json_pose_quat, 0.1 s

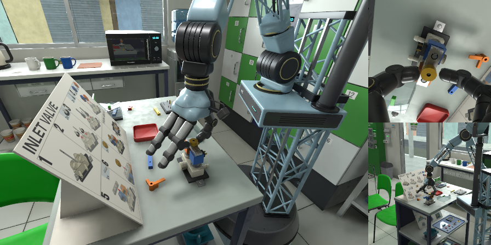R 427 397 101, 0 0 -100, 76 65 0, 30, tips 0 -28 158, 30 125 157, 0 25 160, -30 125 157. Camera 445 834 427, 2 -86 -50, -100 -4 2
{"arm": {"position": [0.427, 0.397, 0.101], "rotation": [0.001, -0.417, -0.909, 0.002], "gripper": 0.030, "thumb": [0.000, -0.028, 0.158], "index": [0.030, 0.125, 0.157], "middle": [0.000, 0.025, 0.160], "ring": [-0.030, 0.125, 0.157]}}

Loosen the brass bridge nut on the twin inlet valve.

{"arm": {"position": [0.428, 0.397, 0.102], "rotation": [0.001, -0.589, -0.808, 0.002], "middle": [0.000, 0.026, 0.160], "ring": [-0.030, 0.124, 0.157]}}
